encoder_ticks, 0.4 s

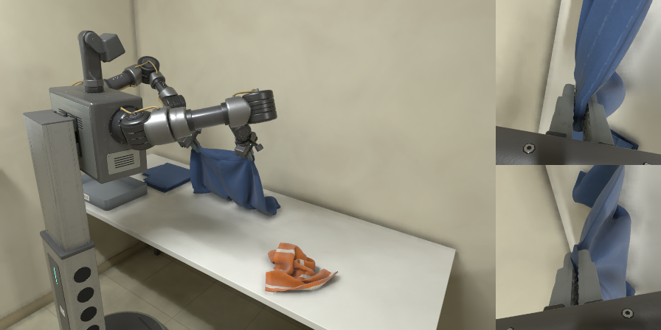R joints 109 44 -116 115 -47 -21 53, 605 -241 317, 57 21 -80, -79 -14 -60, 3. L joints 110 7 -123 113 -63 -30 112, 575 92 276, 61 0 -79, -79 -13 -60, 11. Torso joints 852. Base. Camera -482 -1243 850, 68 64 -36, 69 -72 4
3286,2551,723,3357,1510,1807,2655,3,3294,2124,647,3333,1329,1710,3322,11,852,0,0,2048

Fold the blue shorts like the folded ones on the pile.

3262,2573,702,3420,1505,1770,2681,0,3265,2096,632,3375,1320,1690,3393,6,852,0,0,2048
